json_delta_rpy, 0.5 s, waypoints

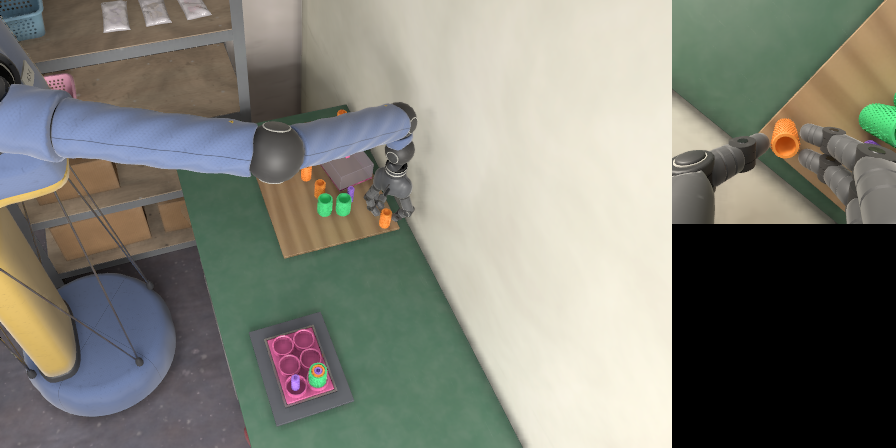R 961 -358 934, 0 0 -100, -59 80 0, 32, tips 0 -28 176, 15 27 177, -15 28 178. Camera 335 -1280 2363, 26 53 -81, 92 -38 5

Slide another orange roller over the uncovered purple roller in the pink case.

{"arm": {"position": {"x": 0.0, "y": 0.3, "z": -2.5}, "rotation": {"roll": 0.1, "pitch": 0.1, "yaw": 0.0}, "grip": 0.19, "thumb": {"thumb_x": 0.0, "thumb_y": 2.5, "thumb_z": 0.9}, "index": {"index_x": 0.0, "index_y": -3.5, "index_z": 0.9}, "middle": {"middle_x": 0.0, "middle_y": -3.2, "middle_z": 0.1}}}
